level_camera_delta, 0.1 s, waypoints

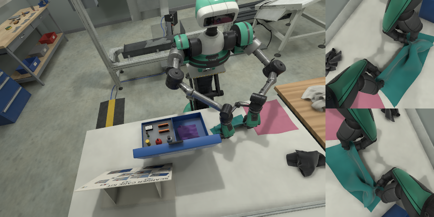R 256 888 467, -27 90 33, 56 43 -71, 0, tips 15 40 123, 21 54 125, 4 58 125, -13 51 122, -28 52 109. L 406 889 519, 0 91 42, 1 -42 91, 0, tips 15 -40 123, 21 -53 125, 5 -52 124, -13 -47 122, -28 -49 109. Base. Camera 1781, -11 78 61, 99 14 0

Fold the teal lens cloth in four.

R502504491499500500499t501510497i499492497m500499499r500500500l500500500 L504505491499500500500t501491496i499508497m500502499r500500500l500500500 B500500500
